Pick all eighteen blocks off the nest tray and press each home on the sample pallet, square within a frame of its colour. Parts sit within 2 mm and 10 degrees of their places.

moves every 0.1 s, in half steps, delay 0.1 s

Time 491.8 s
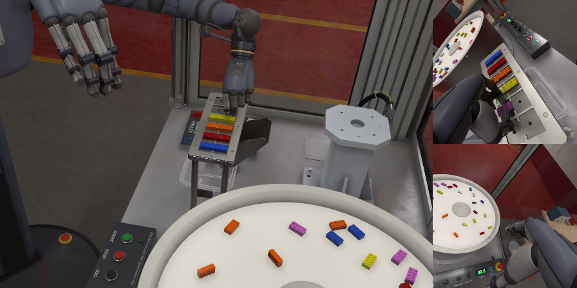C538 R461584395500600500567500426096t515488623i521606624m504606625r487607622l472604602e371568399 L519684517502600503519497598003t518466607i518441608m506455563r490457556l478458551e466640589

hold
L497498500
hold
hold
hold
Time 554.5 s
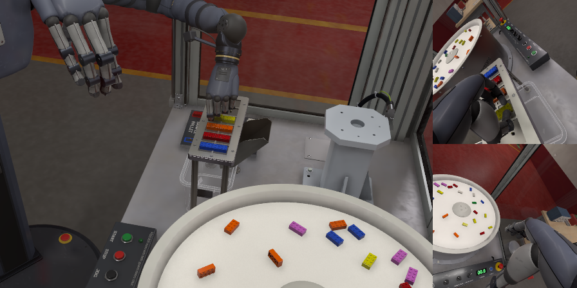C538 R461584395500600500567500426096t515488623i521606624m504606625r487607622l472604602e371568399 L509684508501600500519500598003t518467609i518442611m506455563r490457555l478458550e464641590

L497492497500500500500
L492502500494500495500
L497492500499500499500
L504482496504500504500
L497492497501500501500
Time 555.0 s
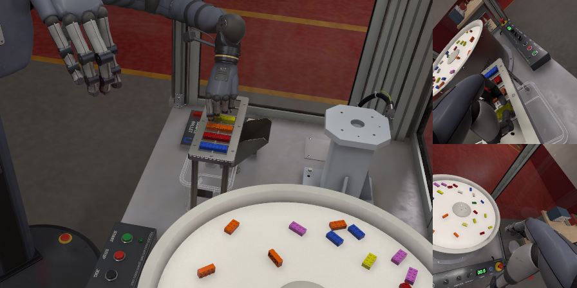C538 R461584395500600500567500426096t515488623i521606624m504606625r487607622l472604602e371568399 L509684508500600500519500598003t518467609i518442611m506455563r490457555l478458550e465641590

L492502500496500496500
L497492500499500499500
L503482497504500504500
L497492497501500501500
L492502500494500495500
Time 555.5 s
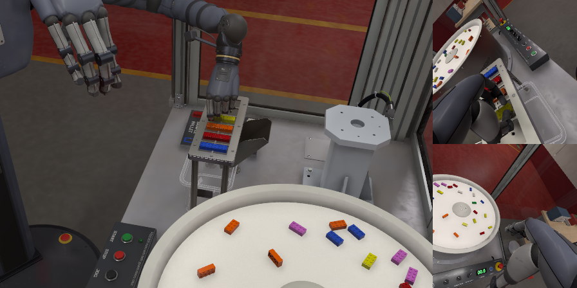C538 R461584395500600500567500426096t515488623i521606624m504606625r487607622l472604602e371568399 L509684508498600502519498598003t518467609i518442611m506455563r490457555l478458550e466640590

L497492500497500497500
L503482497504500504500
L497492497501500501500
L492502500496500496500
L497492500499500499500
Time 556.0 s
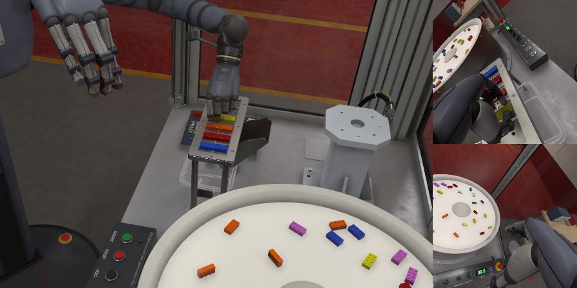C538 R461584395500600500567500426096t515488623i521606624m504606625r487607622l472604602e371568399 L509684508499600501519499598003t518467609i518442611m506455563r490457555l478458550e465641590

L503482497504500504500
L497492497500500500500
L492502500494500495500
L497492500499500499500
L504482496504500504500e521474497
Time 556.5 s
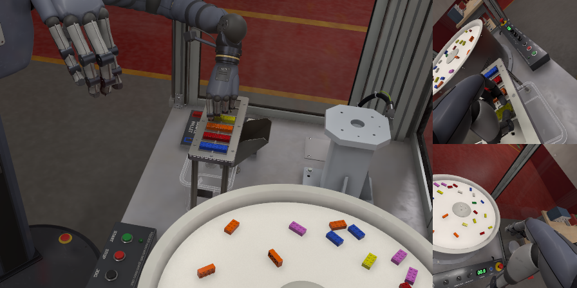C538 R461584395500600500567500426096t515488623i521606624m504606625r487607622l472604602e371568399 L509684508500600499518501598003t518467609i518442611m506455563r490457555l478458550e464642590

L497492497501500501500e506488503
L492502500494500495500
L497492500499500499500
L503482497504500504500
L497492497501500501500
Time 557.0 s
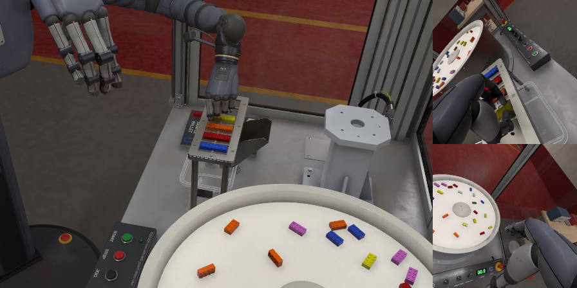C538 R461584395500600500567500426096t515488623i521606624m504606625r487607622l472604602e371568399 L509684508500600500519500598003t518467609i518442611m506455563r490457555l478458550e465641590

L492502500495500493500
L496492499499500499500
L504484496504500504500
L499492499501500501500
L492502500494500495500
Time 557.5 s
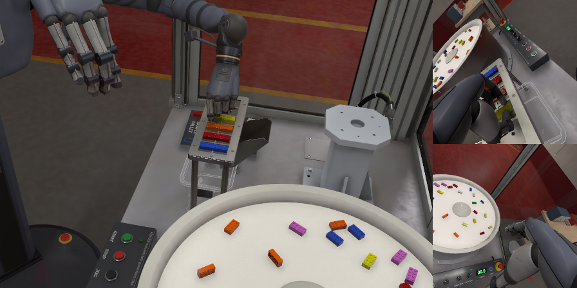C538 R461584395500600500567500426096t515488623i521606624m504606625r487607622l472604602e371568399 L509684508498600502519499598003t518467609i518442611m506455563r490457555l478458550e466640590

L496492499499500499500
L504482496504500504500
L504486496
L500490497498500496500
L499492499
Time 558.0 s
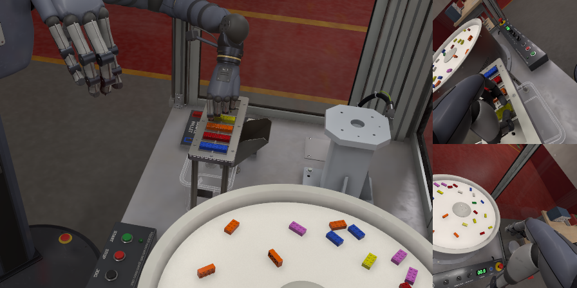C538 R461584395500600500567500426096t515488623i521606624m504606625r487607622l472604602e371569399 L509684508498600502519498598003t518467609i518442611m506455563r490457555l478458550e466640590

hold
hold
L494500500497500497500
L492504500
L497492497500500503500
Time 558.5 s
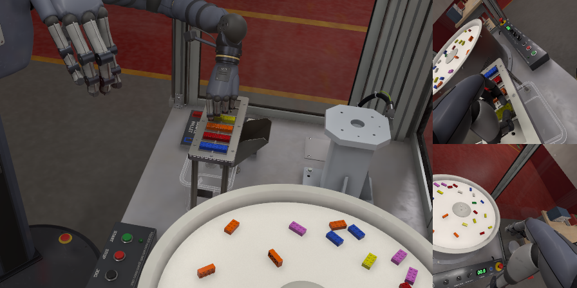C538 R461584395500600500567500426096t515488623i521606624m504606625r487607622l472604602e371568399 L509684508501600500519500598003t518467609i518442611m506455563r490457555l478458550e465641590

L503484494505500507500
L498492496501500501500
L492502500495500493500
L497492497499500499500
L503484494505500507500
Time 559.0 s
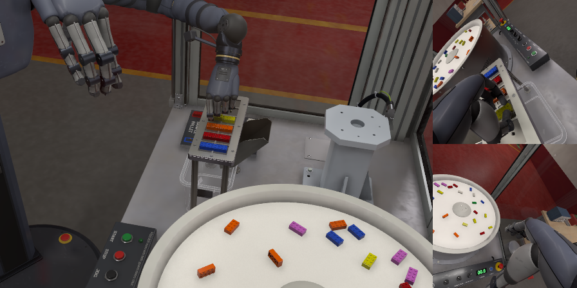C538 R461584395500600500567500426096t515488623i521606624m504606625r487607622l472604602e371568399 L509684508501600500519500598003t518467609i518442611m506455563r490457555l478458550e464641590

L497492497501500501500
L492502500495500493500
L497494497497500497500
L503484494503500505500e520476496
L497492497501500501500e507488501
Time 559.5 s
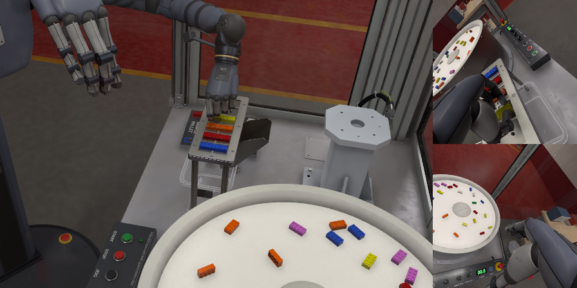C538 R461584395500600500567500426096t515488623i521606624m504606625r487607622l472604602e371568399 L509684508500600500519500598003t518467609i518442611m506455563r490457555l478458550e465641590

L492502500497500495500
L497494497499500499500
L503484494504500504500
L497494497501500501500
L492502500494500495500
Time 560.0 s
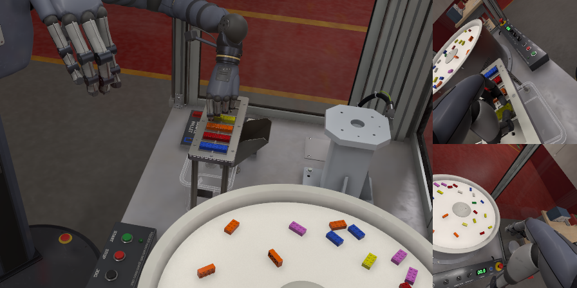C538 R461584395500600500567500426096t515488623i521606624m504606625r487607622l472604602e371569399 L509684508498600502519499598003t518467609i518442611m506455563r490457555l478458550e466639590

L497494497499500499500
L503484494504500504500
L497494497501500501500
L492502500494500495500
L497494497499500499500
